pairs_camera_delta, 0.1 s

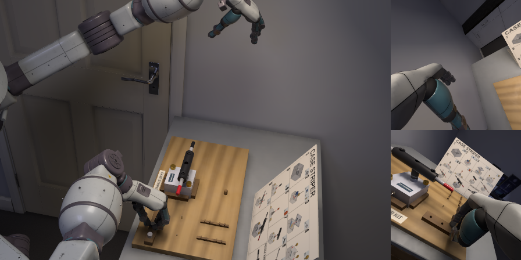R -127 277 1394, 2 79 62, 98 10 -16, 8, tips 22 39 153, 34 67 155, 9 67 155. L 123 -301 1470, -27 52 81, -95 -4 -30, 119, tips 21 14 152, 30 -130 154, 6 -130 154. Base. Camera 1157, 6 -78 -63

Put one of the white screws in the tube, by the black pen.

R: position x=+0 y=+0 z=+0 grip=-8 thumb thumb_x=+1 thumb_y=+9 thumb_z=-1 index index_x=-1 index_y=+0 index_z=-1 middle middle_x=+0 middle_y=-2 middle_z=-1 | L: thumb thumb_x=+0 thumb_y=+0 thumb_z=+0 | base forward=+0 left=+0 turn_left=+0.0
